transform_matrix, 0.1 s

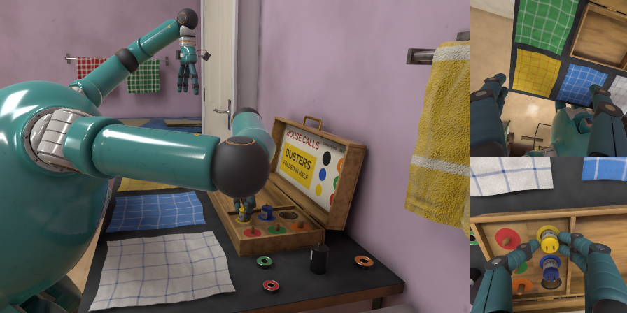R 461 -210 62, 3 4 -100, 21 98 4, 29, tips 0 -24 145, 12 23 147, -12 22 146. L 468 241 347, 0 0 -100, 0 -100 0, 126, tips 0 75 145, 12 -74 147, -12 -74 147. Base. Camera 80 -899 413, 44 86 -25, 89 -45 2
right matrix: -0.978 0.207 0.031 0.461 0.208 0.977 0.039 -0.210 -0.022 0.045 -0.999 0.062; gripper: 0.029; thumb: 0.000 -0.024 0.145; index: 0.012 0.023 0.147; middle: -0.012 0.022 0.146
left matrix: 1.000 0.000 -0.001 0.468 0.000 -1.000 0.000 0.241 -0.001 0.000 -1.000 0.347; gripper: 0.126; thumb: 0.000 0.075 0.145; index: 0.012 -0.074 0.147; middle: -0.012 -0.074 0.147
base: 0.000 0.000 0.000

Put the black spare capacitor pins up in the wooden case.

right matrix: -0.978 0.207 0.032 0.461 0.208 0.977 0.039 -0.210 -0.023 0.045 -0.999 0.077; thumb: 0.000 -0.023 0.145
left matrix: 1.000 0.000 0.000 0.468 0.000 -1.000 0.000 0.241 0.000 0.000 -1.000 0.347
base: 0.000 0.000 0.001
